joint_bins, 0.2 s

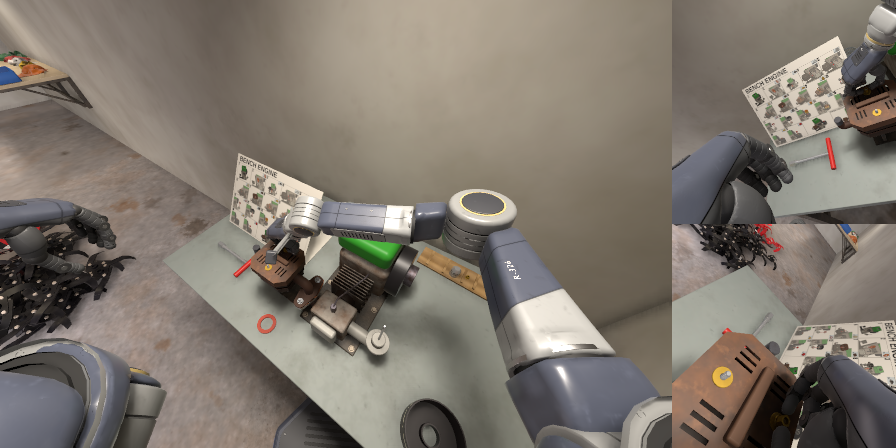R joints -5 84 -99 71 66 -47 22, 495 182 188, 12 -7 -99, 47 88 0, 5, tips 18 32 106, 19 60 108, 6 43 68, -9 40 60, -21 40 54. L joints 97 69 -32 110 91 -114 -6, 297 434 412, 0 -1 -100, -99 17 0, 35, tips 15 -22 124, 21 -72 126, 4 -72 125, -13 -73 121, -28 -74 110. Torso joints 601. Base. Head 5 47. Camera 113 7 722, 68 5 -73, 8 -100 0

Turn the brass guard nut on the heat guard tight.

133 123 136 114 184 137 27 0 128 131 129 128 126 128 128 128 130 127 128 131 128 128 130 128 128 128 128 128 128 128 94 128 128 128 128 128 128 128 128 128 128 128 128 128 128 128 128 128 128 128 128 128
